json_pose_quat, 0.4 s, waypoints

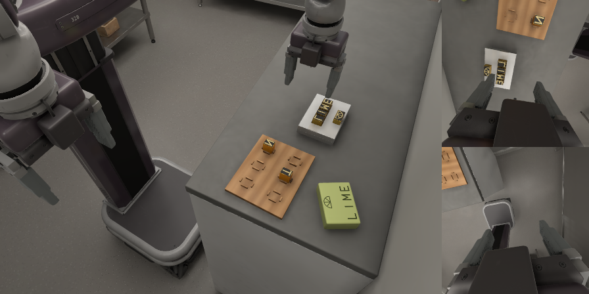R 314 -281 237, 0 0 -100, 0 -100 0, 94. L 488 154 117, 1 0 -100, -100 -2 -1, 80. Camera 620 -372 577, -36 49 -79, 85 53 -5
{"right": {"position": [0.314, -0.281, 0.237], "rotation": [0.000, -1.000, 0.000, 0.001], "gripper": 0.094}, "left": {"position": [0.488, 0.154, 0.117], "rotation": [0.005, -0.714, 0.701, -0.003], "gripper": 0.080}}

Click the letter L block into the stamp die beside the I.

{"right": {"rotation": [0.000, -1.000, 0.000, 0.000]}, "left": {"position": [0.487, 0.155, 0.117], "rotation": [0.003, -0.713, 0.701, -0.001]}}
